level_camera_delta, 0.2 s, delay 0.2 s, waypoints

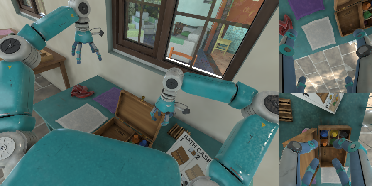R 146 466 423, -1 100 0, -99 -1 -15, 43, tips 0 -28 124, 28 0 124, 0 28 123, -28 0 123. L -243 305 666, 0 100 0, 98 0 -20, 126, tips 0 73 123, 73 0 123, 0 -73 123, -73 0 123. Base. Camera 811, 6 61 79, 100 -10 0

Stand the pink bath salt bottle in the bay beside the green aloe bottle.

R572486539501500498501t500499500i501500500m500501500r499500500 L500500500500500500500 B500500500
